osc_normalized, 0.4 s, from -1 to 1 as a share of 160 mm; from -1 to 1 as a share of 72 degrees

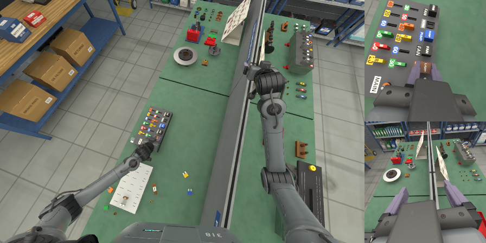R 684 -314 511, 85 -19 -49, -16 -98 9, 94. L 425 193 80, 62 -17 -77, -27 -96 0, 27. Base. Camera 216 3 974, 36 2 -93, 6 -100 0

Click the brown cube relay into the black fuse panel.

[0.000, 0.000, 0.000, 0.000, 0.000, 0.000, -1.00, -0.009, 0.000, -0.097, 0.000, 0.000, 0.000, 1.00, 0.000, 0.000, 0.000]
